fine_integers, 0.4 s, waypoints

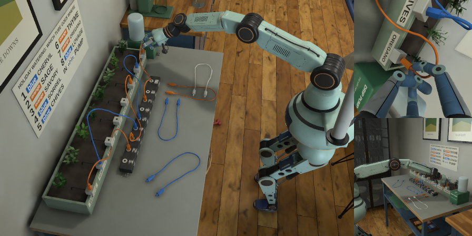R 836 -190 975, 80 17 -57, 58 2 82, 13, tips 0 27 104, 8 2 142, -8 2 143. Base. Camera 417 1136 2072, 11 -63 -77, -98 -18 1
83646,-18969,97464,15952,17713,10088,1346,0,2734,10406,803,227,14213,-815,242,14289,0,0,0

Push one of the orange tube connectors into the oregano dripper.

83884,-18838,96728,15966,17724,10091,954,0,2726,10404,-592,-129,13363,506,-87,13497,-3,-8,1
